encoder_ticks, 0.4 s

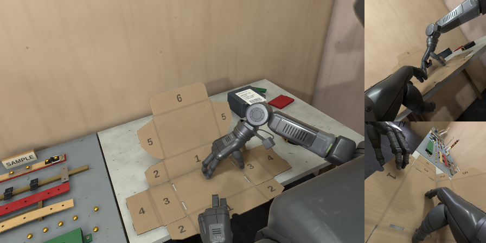R joints 39 19 -36 83 64 -76 -49, 487 -60 14, 3 4 -100, 18 98 4, 96, tips 14 -14 121, 24 106 124, 7 108 125, -10 40 66, -21 39 60. L joints -14 28 -42 121 -53 -26 70, 338 37 15, 58 -34 -74, -70 24 -67, 62, tips 15 -8 124, 23 -85 125, 6 -85 125, -10 -40 66, -21 -39 60. Torso joints 311. Base. Camera -41 252 658, 77 -27 -58, -40 -91 -10
2488,2267,1634,2988,2778,1189,1496,96,14,-14,121,24,106,124,7,108,125,-10,40,66,-21,39,60,1893,2368,1573,3430,1448,1753,2845,62,15,-8,124,23,-85,125,6,-85,125,-10,-40,66,-21,-39,60,311,0,0,2048

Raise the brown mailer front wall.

2490,2265,1622,2974,2765,1179,1500,91,13,-8,122,24,106,125,7,87,127,-10,40,66,-21,39,60,1898,2367,1572,3426,1451,1753,2844,62,15,-8,124,23,-85,125,6,-85,125,-10,-41,66,-21,-39,60,310,0,0,2048
